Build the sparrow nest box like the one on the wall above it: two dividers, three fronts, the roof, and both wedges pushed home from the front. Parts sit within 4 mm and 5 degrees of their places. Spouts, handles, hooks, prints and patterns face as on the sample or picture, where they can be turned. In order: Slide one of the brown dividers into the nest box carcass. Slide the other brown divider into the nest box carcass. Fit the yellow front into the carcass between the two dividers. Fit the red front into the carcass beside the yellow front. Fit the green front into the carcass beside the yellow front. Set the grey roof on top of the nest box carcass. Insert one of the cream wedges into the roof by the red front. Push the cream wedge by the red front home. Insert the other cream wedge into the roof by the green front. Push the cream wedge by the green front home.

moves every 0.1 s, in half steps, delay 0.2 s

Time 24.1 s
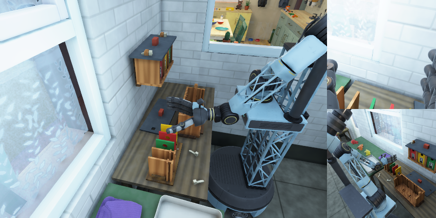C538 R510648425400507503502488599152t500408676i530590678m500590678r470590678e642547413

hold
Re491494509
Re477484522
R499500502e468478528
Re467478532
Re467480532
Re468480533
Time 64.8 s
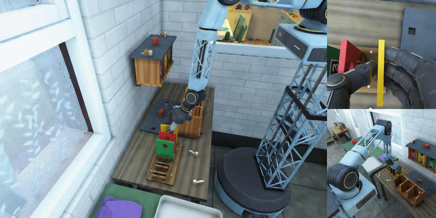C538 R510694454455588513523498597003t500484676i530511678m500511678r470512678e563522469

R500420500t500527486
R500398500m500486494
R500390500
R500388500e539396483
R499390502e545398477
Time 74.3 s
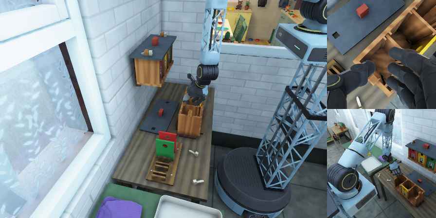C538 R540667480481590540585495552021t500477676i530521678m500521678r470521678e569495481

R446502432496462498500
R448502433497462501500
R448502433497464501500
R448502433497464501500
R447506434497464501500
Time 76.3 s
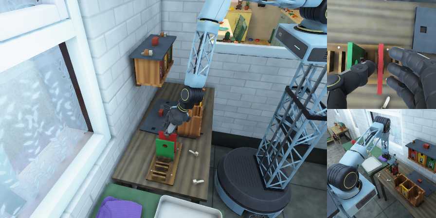C538 R507687439461591513526497597021t500477676i530521678m500521678r470521678e564520467

R502522501
hold
hold
hold
Rt500502500i500497500m500497500r500498500
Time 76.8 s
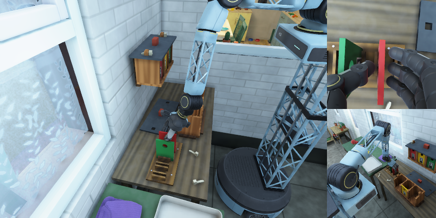C538 R507694439461591513526497597021t500477676i530521678m500521678r470521678e564525466

Rt500505500i500494500m500494500r500495500
Rt500505500r500495500
Rt500505500i500494500m500494500r500494500
Rt500505500i500494500m500494500r500494500
Rt500505500i500494500m500494500r500494500
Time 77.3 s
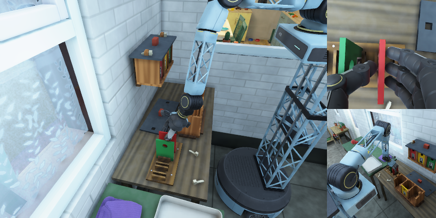C538 R507694439461591513526497597010t500481676i530515678m500515678r470516678e564525466

Rt500501500i500494500m500494500r500494500
Rt500505498i500497499m500496499r500497499
Rt500516493i500492496m500492496r500492496
Rt500527487i500488494m500488494r500488494
R500496500t500529485i500486493m500486493r500486493
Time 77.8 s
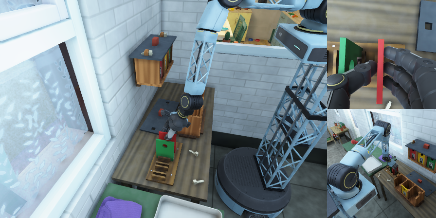C538 R507694439461591513526497597004t500483676i530511679m500511679r470511678e564525466

R500476500i500485493m500485493
R500450500
R500420500
R502402501
R499390502
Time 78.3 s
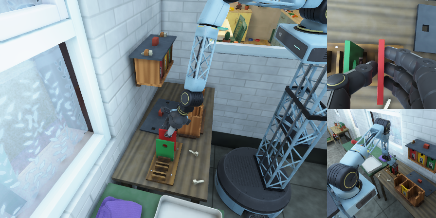C538 R507684439461591513526497597003t500485676i530511678m500511678r470511678e565516467

R499388502
R499390502
R502394501501504498500
R504406502501518498500
R506422506503532499500
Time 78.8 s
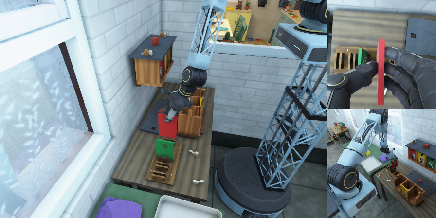C538 R507656439461591513526498596003t500485676i530511678m500511678r470511678e572491471

R511438508503538499500
R517450514503538499500
R529468527503538499500
R540482536503538499500
R548494542503538499500
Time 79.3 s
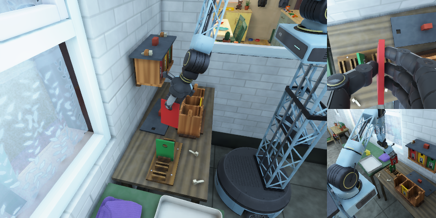C538 R511640443467591526555496583003t500485676i530511678m500511678r470511678e577480472

R548498545504538500500
R550500546504538500500
R550500546503540499500
R552500547503538499500
R551500548503538499500
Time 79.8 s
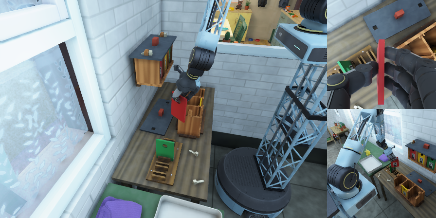C538 R525639454478590537581495559003t500485676i530511678m500511678r470511678e579477472

R552500547503538499500
R550500546503538499500e504492505
R550500546503538499500
R550500546503538499500
R551500548503538499500
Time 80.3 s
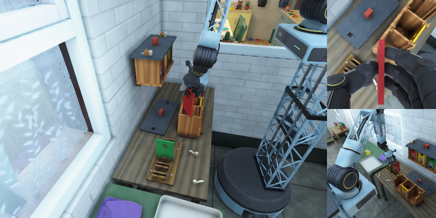C538 R540639468494589545597495524003t500485676i530511678m500511678r470511678e580474474

R551502548503538499500
R549502548503538499500
R548506545503538499500
R541520538503534499500
R531538531501530498500
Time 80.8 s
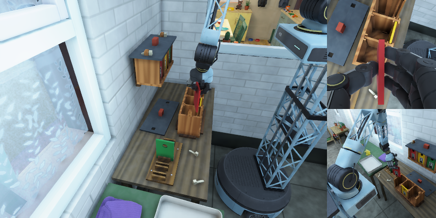C538 R553640479508588546600495492003t500485676i530511678m500511678r470511678e580473480

R521548520501524498500
R511544513500518500500
R506526506500510500500
hold
hold
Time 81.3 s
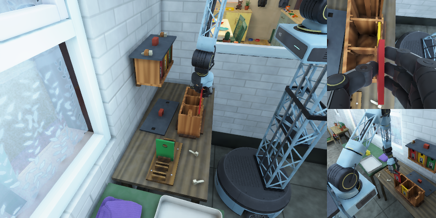C538 R558650484518588544596494473003t500485676i530511678m500511678r470511678e575481482

hold
R501510498502500501500
R502518496503500504500
R502520496
R501514498
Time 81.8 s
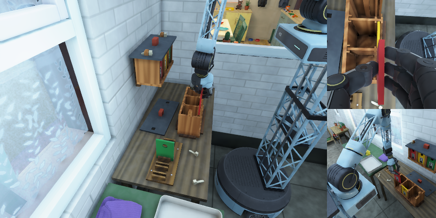C538 R558652484517588545596495473003t500485676i530511678m500511678r470511678e575483481

R499512497
R497510496
R499508497
R502506501497500501500
R502508508495500502500
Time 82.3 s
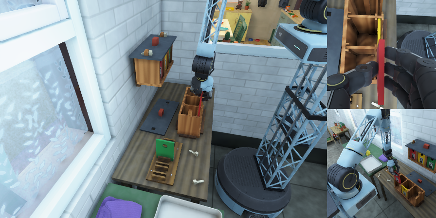C538 R558656483516588545596496473003t500485676i530511678m500511678r470511678e573485479

R502510513492500502500
R502518513490500501500
R503526511493500501500
R502546508495500502500
R501566503
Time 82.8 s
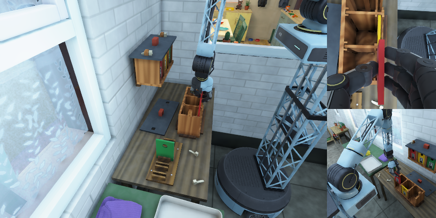C538 R559660486516591539596495473003t500485676i530511678m500511678r470511678e572487483

R501584498500500500500
R499594497
R502596501
R501592503e479584475
R500574500e487566474
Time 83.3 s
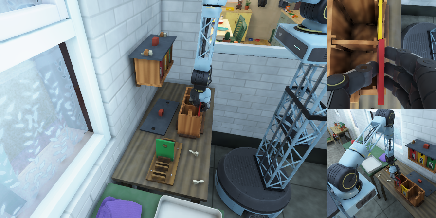C538 R559682486516591539596495473003t500485675i530511678m500511678r470511678e565507480

R500550500
R500524500
hold
hold
Rt500521490i500489495m500488495r500489496
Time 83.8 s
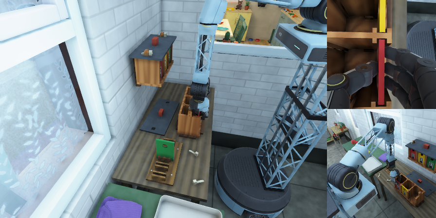C538 R559694486515591539596495473003t500485675i530511678m500511678r470511678e563517476

Rt500507497i500496498m500496498r500496498
Rt500499500i500501500m500501500r500501500
hold
Rt500499500
Ri500501500m500501500r500501500
Rt500498500i500503500m500503500r500503500
Rt500493500i500509500m500509500r500508500
Rt500492500
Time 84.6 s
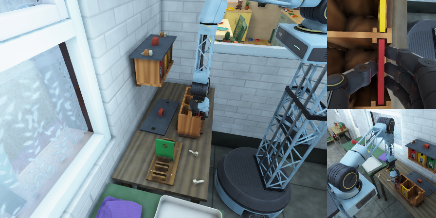C538 R559694486515591539596495473008t500482676i530513679m500513679r470514678e563517476

Rt500495500
Rt500499500m500502500
Rt500501500
R500496500
R500476500
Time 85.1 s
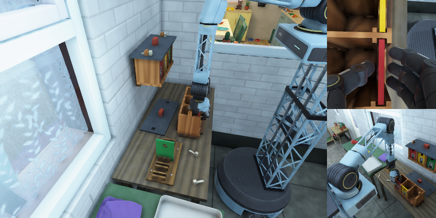C538 R559694486515591539596495473022t500476676i530521679m500521679r470521678e563517476

R500450500500498500500
R497428496500490500500
R496418491502478501500
R492418486502468501500
R489424483502464501500
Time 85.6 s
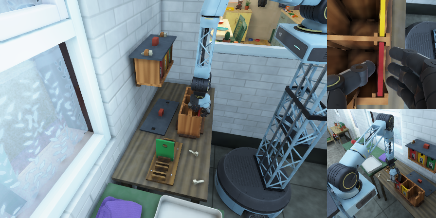C538 R558682486513591539597496478021t500476676i530521679m500521679r470521678e566504475

R479440475502462501500
R469460465502462501500
R458482452502462501500
R450496441502462501500
R448502437502460501500
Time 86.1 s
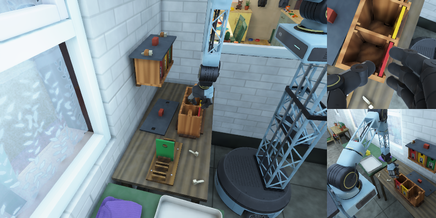C538 R553667479498591542599497512021t500477676i530521679m500521679r470521678e573491467

R445504438501460503500e508512452
R447504439501462503500
R446502436501462503500
R447502439501460503500
R446504441501460503500
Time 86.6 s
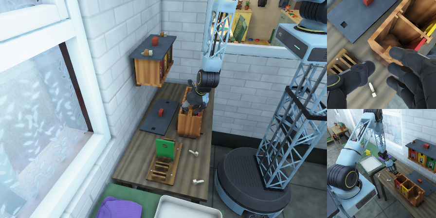C538 R538667462482590540589497546021t500477676i530521679m500521679r470521678e574494457

R446504441501462503500
R447504439501462503500
R445502438501460503500
R447502439501460503500
R447504439499460502500
